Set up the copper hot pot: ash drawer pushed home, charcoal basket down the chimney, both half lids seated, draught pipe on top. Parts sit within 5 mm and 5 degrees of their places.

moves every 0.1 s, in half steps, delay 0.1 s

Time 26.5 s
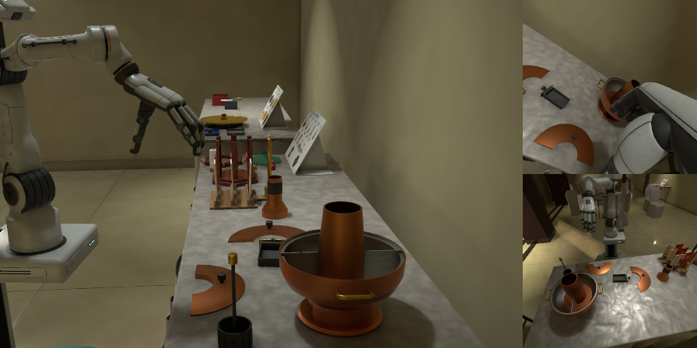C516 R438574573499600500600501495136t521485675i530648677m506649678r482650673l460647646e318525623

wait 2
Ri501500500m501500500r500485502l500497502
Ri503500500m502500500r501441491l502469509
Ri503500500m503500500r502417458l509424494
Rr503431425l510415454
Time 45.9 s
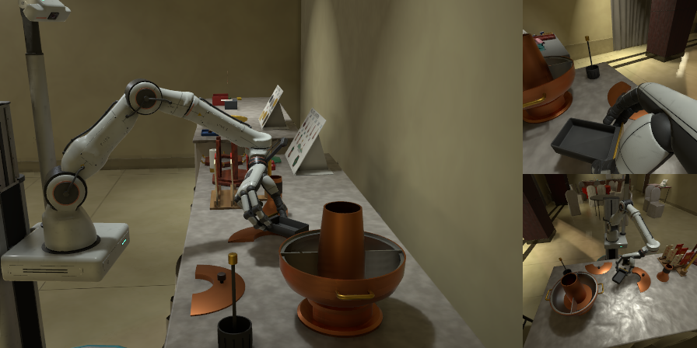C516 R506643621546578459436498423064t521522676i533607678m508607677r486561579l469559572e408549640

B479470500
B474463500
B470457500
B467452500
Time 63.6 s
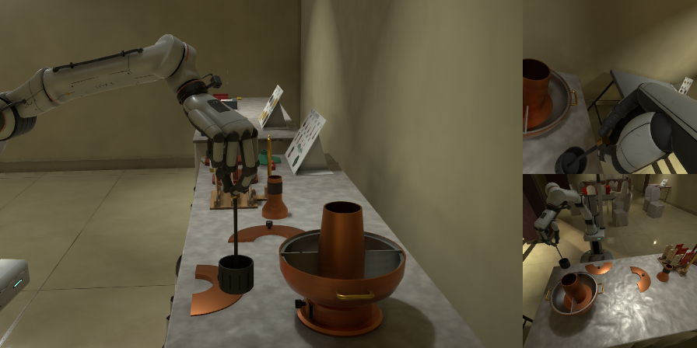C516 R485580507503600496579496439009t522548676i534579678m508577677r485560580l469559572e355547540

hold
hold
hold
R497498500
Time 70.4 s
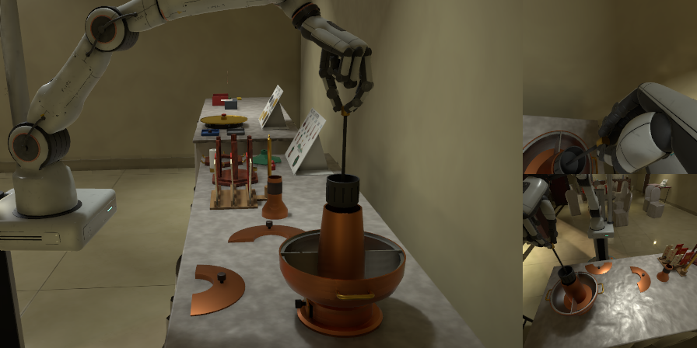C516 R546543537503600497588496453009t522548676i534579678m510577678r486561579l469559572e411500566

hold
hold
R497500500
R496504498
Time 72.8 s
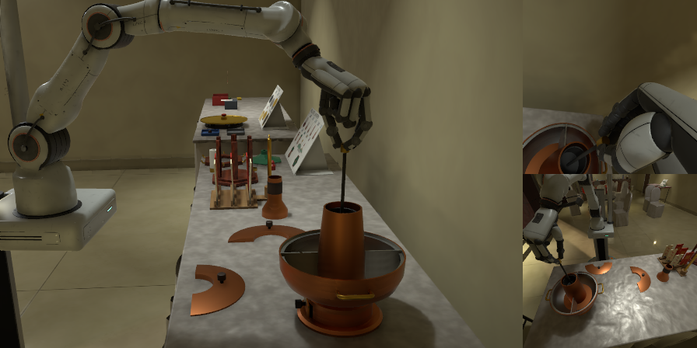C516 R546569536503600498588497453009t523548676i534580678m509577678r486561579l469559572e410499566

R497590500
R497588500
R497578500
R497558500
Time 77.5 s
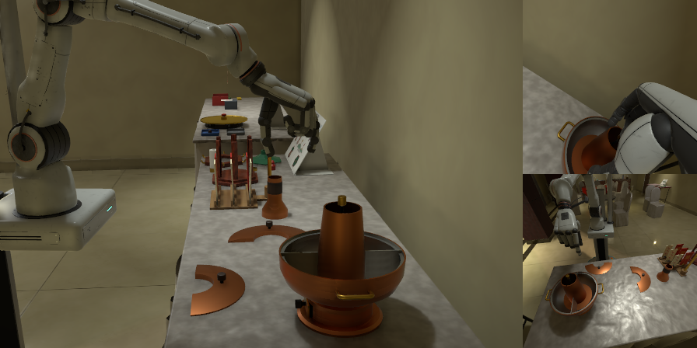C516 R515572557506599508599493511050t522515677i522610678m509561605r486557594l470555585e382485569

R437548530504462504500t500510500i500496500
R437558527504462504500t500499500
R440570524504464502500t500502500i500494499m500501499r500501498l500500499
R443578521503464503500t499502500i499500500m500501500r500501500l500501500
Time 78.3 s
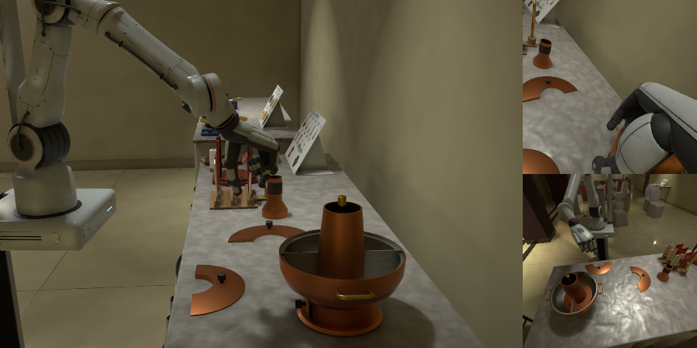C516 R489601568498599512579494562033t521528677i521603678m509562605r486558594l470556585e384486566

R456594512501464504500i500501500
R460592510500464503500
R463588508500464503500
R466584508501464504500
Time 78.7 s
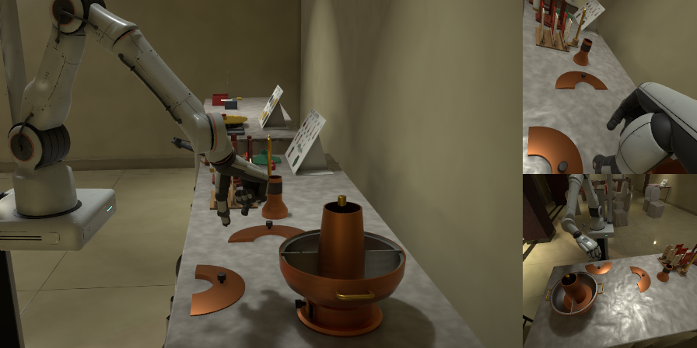C516 R480621571493599511559495581032t521529677i522603678m509562605r486557594l469555585e396491561

R473576506501466504500
R476568507500466506500
R480558505500464506500
R486552505500464506500
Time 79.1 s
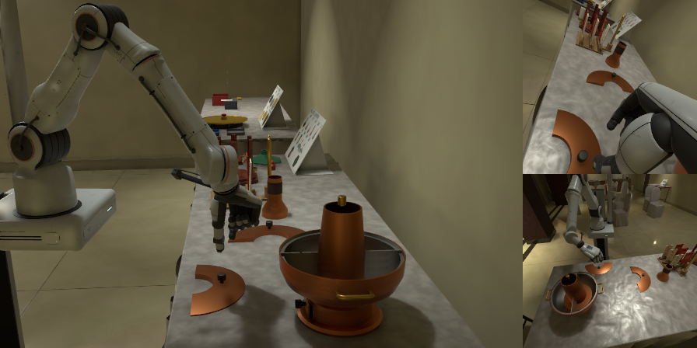C516 R472641572486599508531497595032t521529677i522603678m509562605r486557594l469555585e412503556

R491544503500466506500
R494538503501470507500
R497538503500480506500
R499538501499490501500
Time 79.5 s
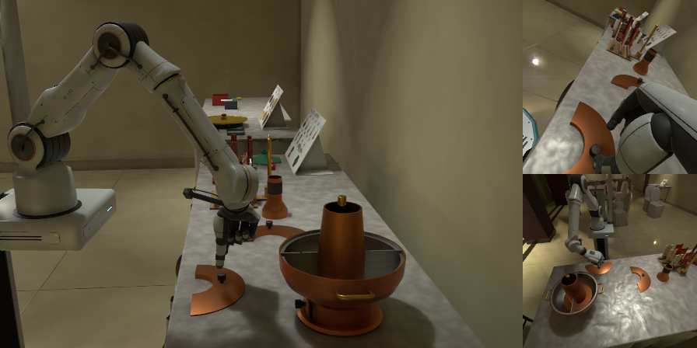C516 R471649573481598505508497600032t521529677i522603678m509562605r486557594l469555585e420510556

R499524499
R499506499
hold
hold
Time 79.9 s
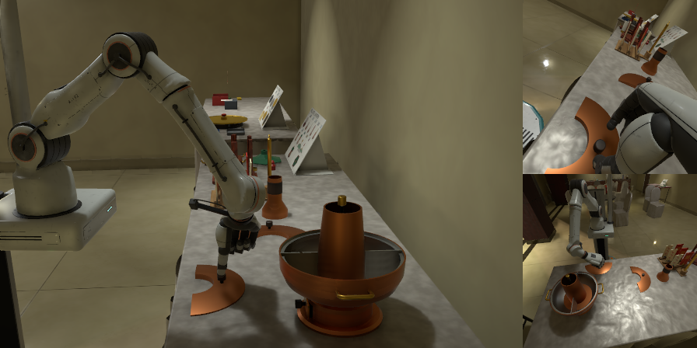C516 R471655573480598504504497600032t521529677i522603678m509562605r486557594l469555585e423515556

R497520503501500501500t500504500i500498500
R496538504t500506500i500496500
R496538504
R497522503t500505500i499496500
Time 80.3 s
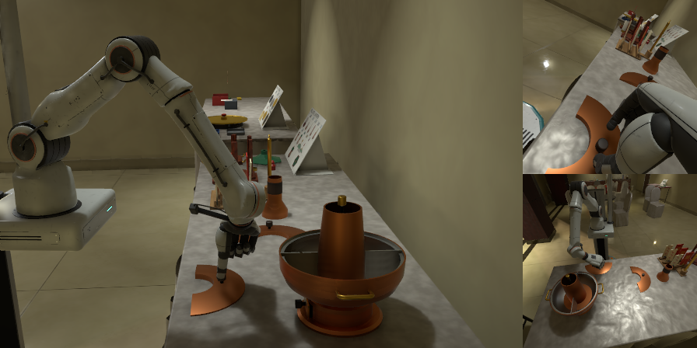C516 R470661573479598504504497600026t521534677i522601678m509562605r486557594l469555585e426519555

R497508500t500505500i499496500
Rt500505500i500495500
R499498499t500505500i500495500
Rt500505500i500495500
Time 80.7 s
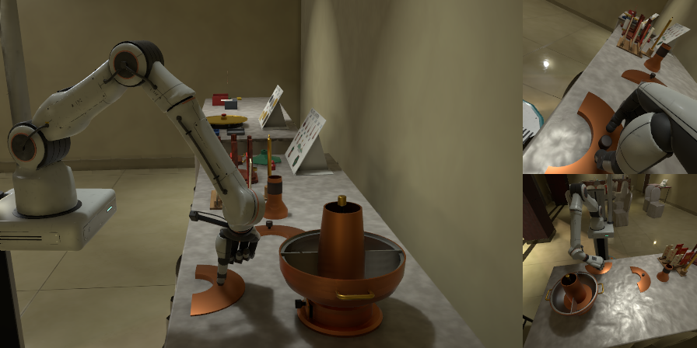C516 R470663574479598504504497600019t522539677i521597678m509562605r486557594l469555585e427519555

Rt500504500i500495500
Rt500504500i500495500
Rt499500500i500495500
Ri500494500
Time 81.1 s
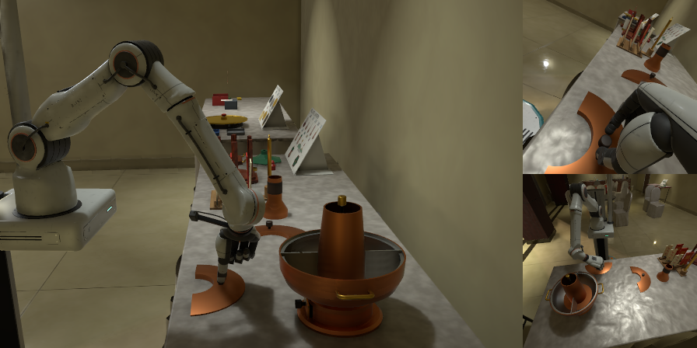C516 R470663573479598504504497600012t522544677i522591678m509562605r486557594l469555585e427519555

Rt500499500i501494500
Ri500494500
Rt500505499i500495499
Rt501515496i502487495m500500497r500501497l501501497
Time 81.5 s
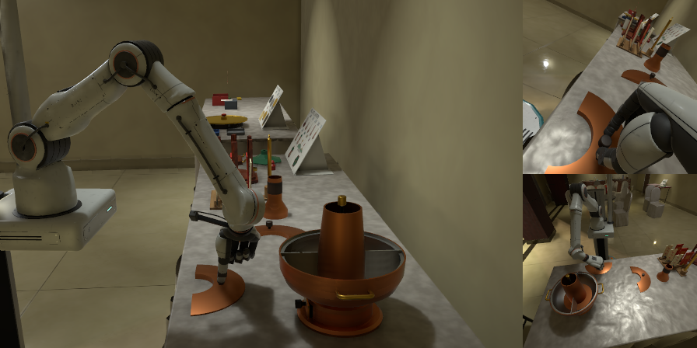C516 R470663574479598504504497600010t521543677i522585679m509562605r486557594l469555585e427519555

Rt502524493i504479492m500499495r500500496l501501496
Rt502526492i504477491m500500495r500500496
Rt502526492i504476491m500500495r500500496l501501496
Rm500500496r500500496
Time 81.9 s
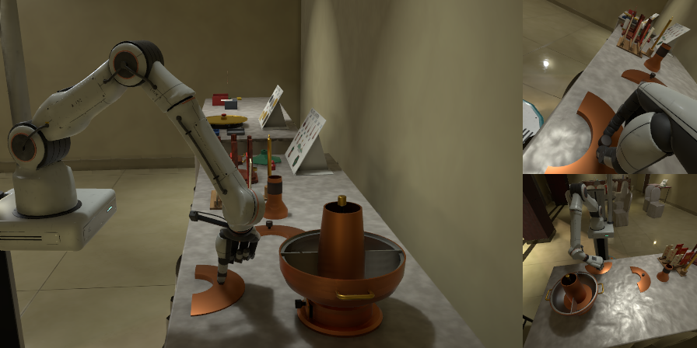C516 R470663574479598504504497600006t521545677i523584678m509562600r486557590l470556581e427519555

R500494500m500500496r500501496l501501497
R499470499500502500500m500500496r500501496l500501497
R500442497500504500500m500500496r500501496l500501497
R506416486500510500500m500500496r499501496l500501497
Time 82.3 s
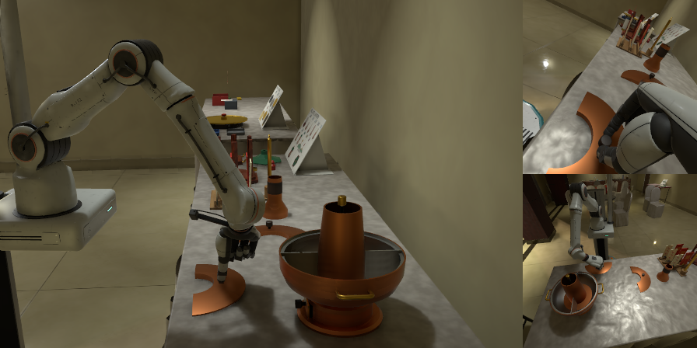C516 R470659573479598504505497600006t520546677i523584678m509562595r486558585l470558576e424515555

R515402475499518501500t504525492m500500496r499501497l500501497
R522398465501526501500
R525402462501530501500m500501497r500502498l500501498
R526408458501530501500
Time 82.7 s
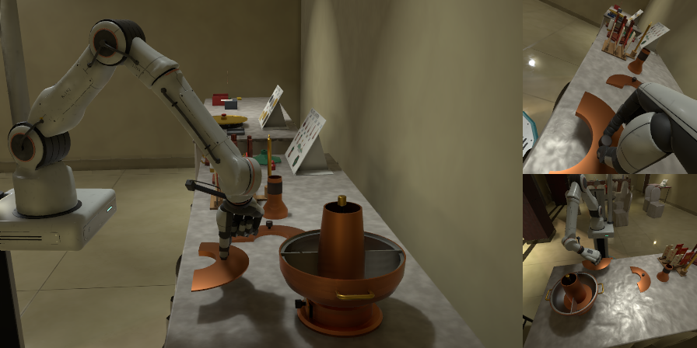C516 R474640569480598507518497598006t520546677i523584678m509562591r486558581l469559573e415506555

R532406455501532501500
R534410454500534503500t505525492m500501499r499502499
R538412453499534501500
R541414450500534500500
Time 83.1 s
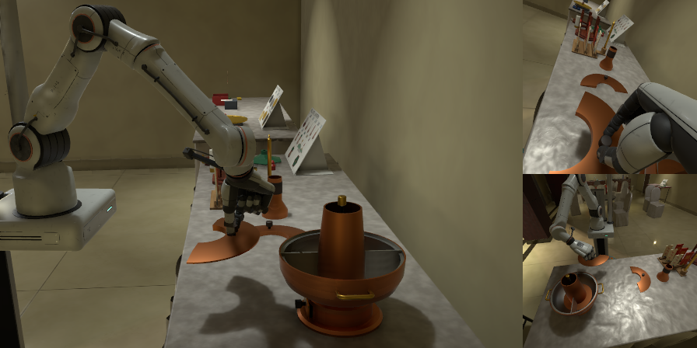C516 R482618558482598512545497589007t521546677i523584678m509564589r486561580l469560572e404498553

R542418449500534500500
R544420447500534500500
R546422447499534499500
R549426444499536499500
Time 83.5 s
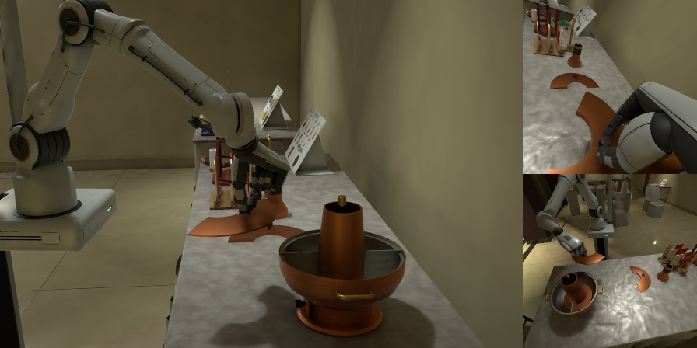C516 R493600547486598517567497574007t521546677i523584678m509564589r485561579l469560572e400496552

R554432443500536500500
R559438440499536499500
R562444438499536499500
R565452435499536499500
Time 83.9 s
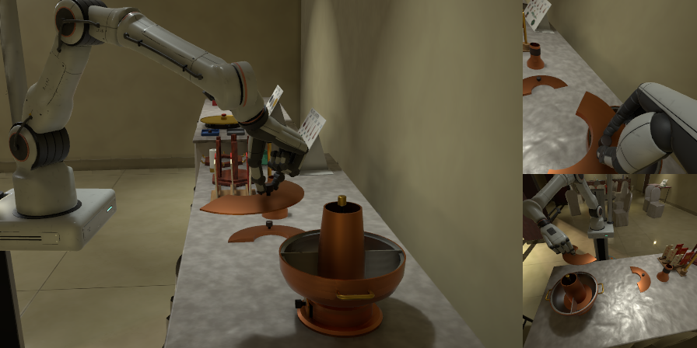C516 R506586534490597520585498553007t521546677i523584678m509564589r485561579l469560572e401498549

R568462432499534499500
R571478429497534497500
R572492428497534497500
R571510429499534496500
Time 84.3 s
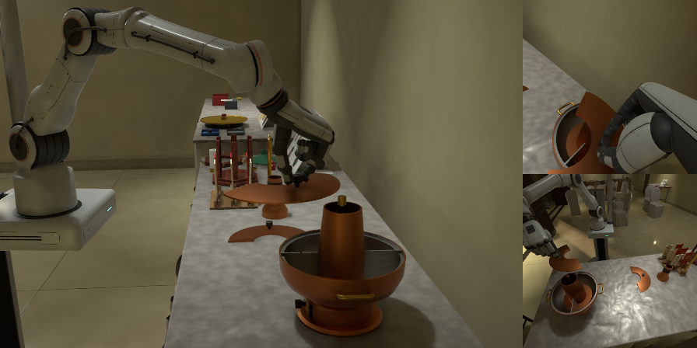C516 R522579519495597522596499529007t521546677i523584678m509564589r485561579l469560572e409505543

R571528432499532496500
R565550441497530497500
R559568449497526497500
R549582467497524497500
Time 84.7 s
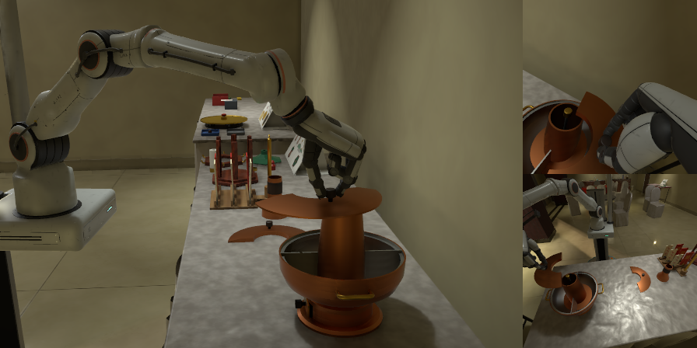C516 R538587505500597523600499506007t521546677i523584678m509564589r485561579l469560572e418518537

R540592484496520496500
R527592513496514496500
R513586534497510497500
R505562543
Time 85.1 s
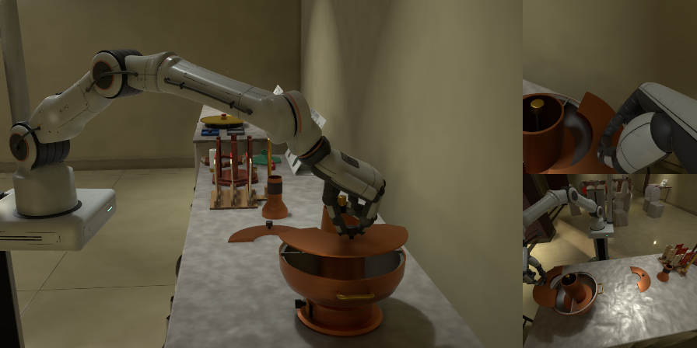C516 R545605503503597522600498494007t521546677i523584678m509564589r485561579l469560572e422524537

R501538538
R497516523t505526491i503477491
R496504510
hold
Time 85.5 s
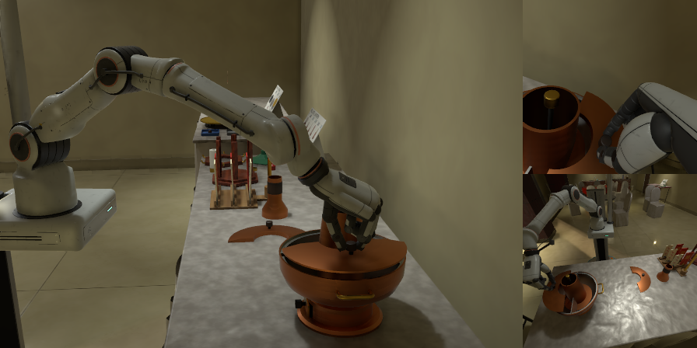C516 R546614510504598521600497492007t521546677i522584678m509564589r485561579l469560572e422522540

hold
R499498501
hold
R498502510497502500500
R498510524494502500500
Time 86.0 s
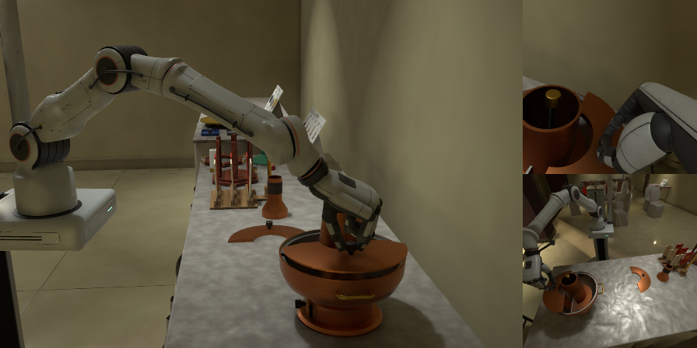C516 R546615510504598521600497492007t521546677i522584678m509564589r485561579l469560572e422522540

R498516532493500501500
R498520527493500501500
R498520521
R497516514
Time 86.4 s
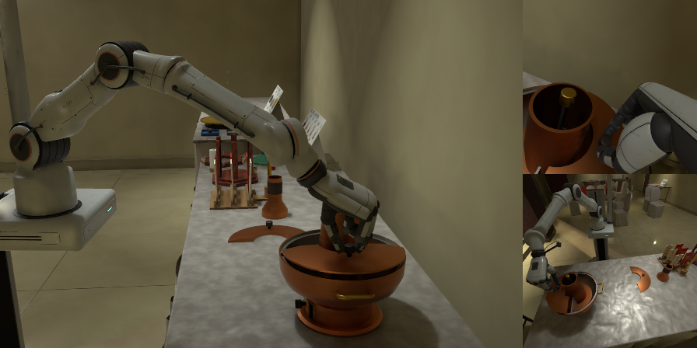C516 R546619515504599517600497491007t522546677i522584678m509564589r485561579l469560572e422519543

R497512508501500499500
R498506507504500499500
R498504504506500500500
R497504500
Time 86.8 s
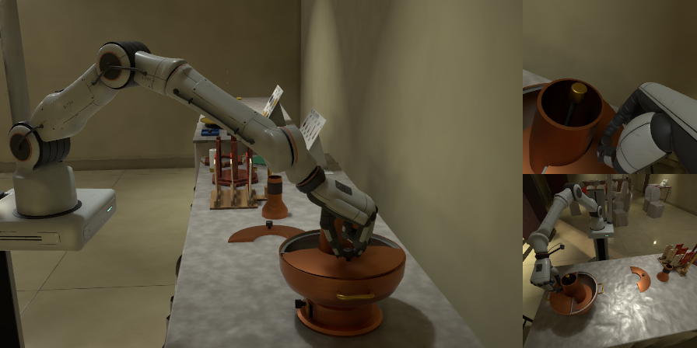C516 R546622517504598518600497491007t522546677i522584678m509564589r485561579l469560572e423520544

R497504497503500500500
R499500499506500500500
R499500499
R497502497503502500500
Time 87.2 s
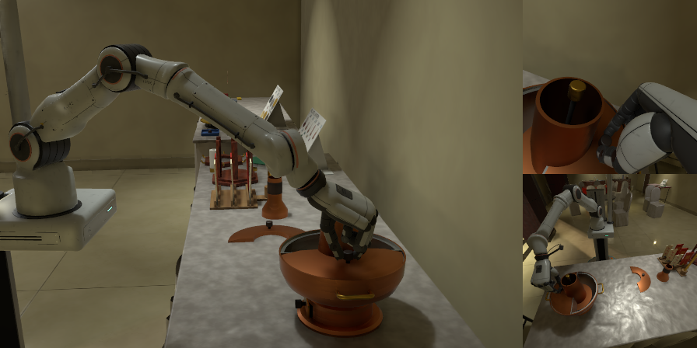C516 R546623517504598521600498491007t522546677i522584678m509564589r485561579l469560572e424522543

R497502500503502500500
hold
hold
R497502500500498500500t502513496i502488496
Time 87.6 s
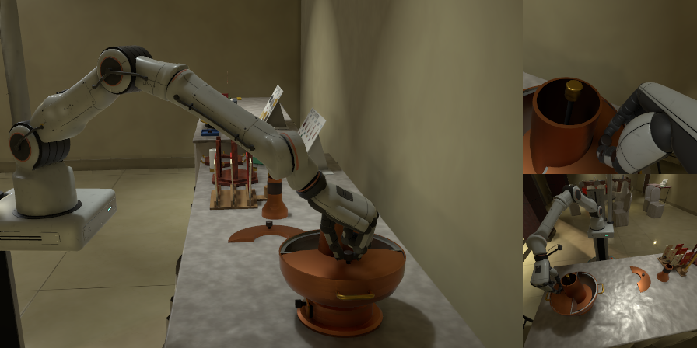C516 R546623517504597522600498491007t522546677i522584678m509564589r485561579l469560572e424522542

Rt500499500i500499500
Ri500501500
Rt500499500i500501500
R499500501t500498500i500502500
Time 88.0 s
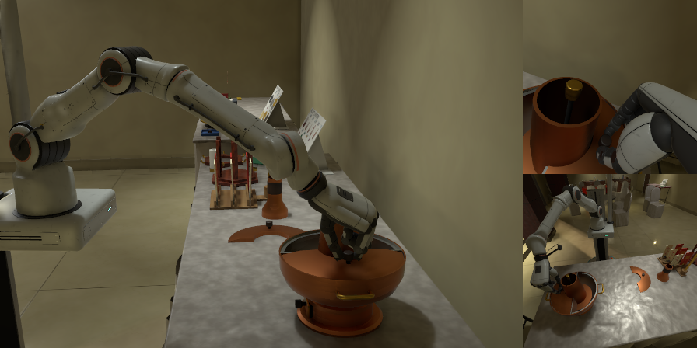C516 R546624517504597523600498491010t522544677i522586678m509564589r485561579l469560572e424523542

R499492501t500497500i500502500
R497470503t500492500i499509500m500498506r500497504l501498504
R497442503500502500500t500488500i499514500m500499506r501496505l500498504
R499416501496504501500t500489500i499513500m500498511r500498508l501497508
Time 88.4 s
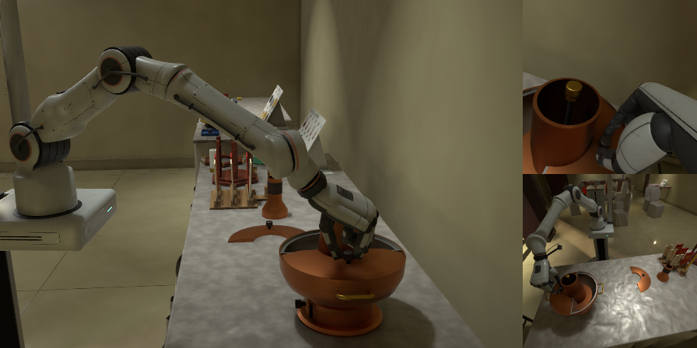C516 R546620517504597523600498491018t521538677i522592678m509563592r485559582l469558574e422520543

R498400504493504504500t500494500m499500506r500499505l500499505
R497394520489502505500m499501506r500500504l500500504
R496400540484502507500m500500503r500500503l501500502
R496416568477498508500m500500503r500500503l501500502
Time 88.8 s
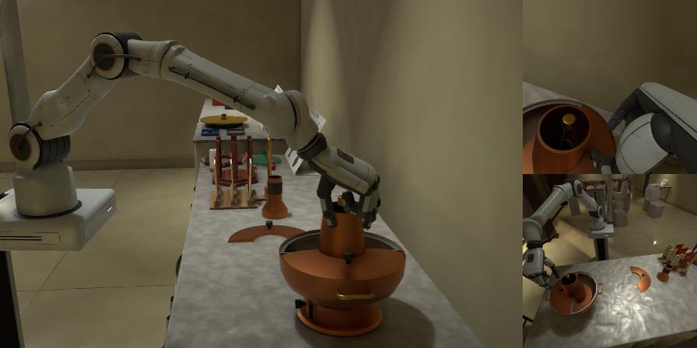C516 R546602518503598518599499489031t521530677i521603678m509562600r486557588l469557580e419513547

R494438589474494508500m500500503r500500503l501500502
R491462603474492508500m500500503r500500503l500500502
R489482610476492507500l500499502
R486500610477490505500m500500502
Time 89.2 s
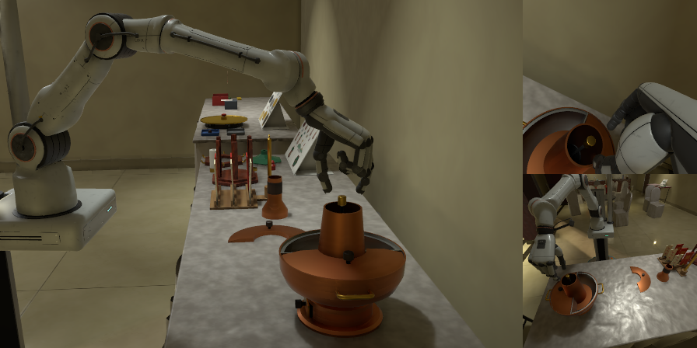C516 R544587537498600498600502492031t521530677i521603678m509562604r486557593l469557583e412502562

R486510610477488505500l501499501
R483518610479488504500r500500501
R482524606482490501500
R481530604483490500500
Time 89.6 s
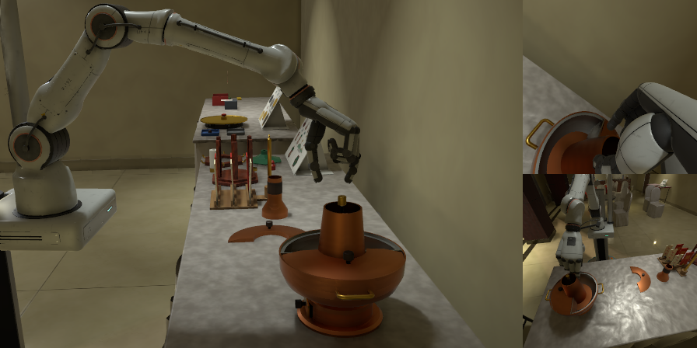C516 R541590558497598483600503498031t521530677i521603678m509562605r486557593l470555585e410498571

R481532601483490500500
R479536600484490501500
R478540599484490501500
R477542597486490500500
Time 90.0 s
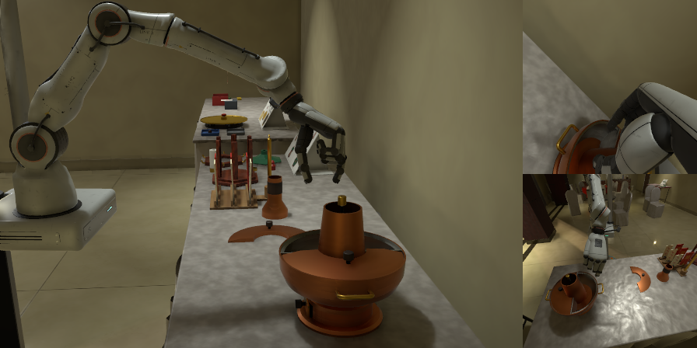C516 R537598583500595468600503506031t521530677i521603678m509562605r486557594l470555585e408498584

R475542596484490498500
R474544594486490497500
R474546594487492498500
R474548591487492498500
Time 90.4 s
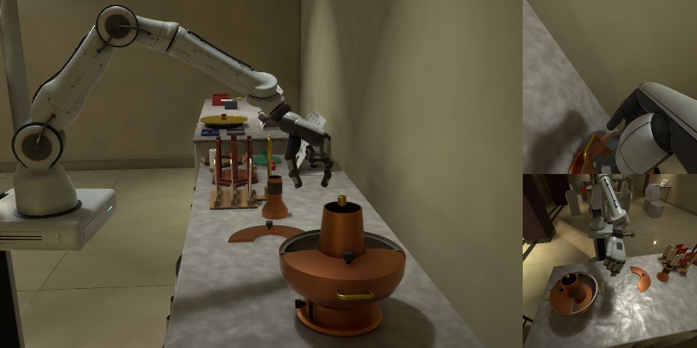C516 R532608603504591458599502514031t521530677i521603678m509562605r486557594l470555585e409500594

R473550593487492498500
R471550588489492497500
R470550587489492497500
R468552586489494497500
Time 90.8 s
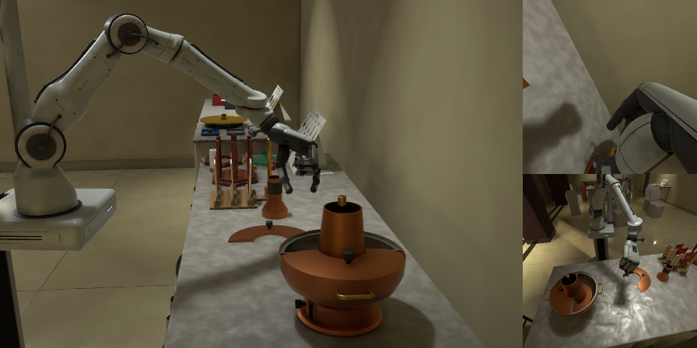C516 R527617621508586450598501518031t521530677i521603678m509562605r486557594l470555585e410504602

R468552588487494495500
R467552587487494495500
R466552586489494497500
R464554584490494496500
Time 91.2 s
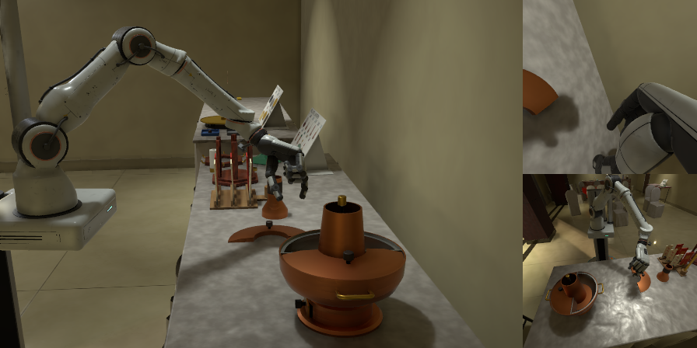C516 R519630643513580442597500523031t521530677i521603678m509562605r486557594l470555585e412515619

R463554583490496496500
R461554581492496497500
R460556580492496497500
R457556577490498496500
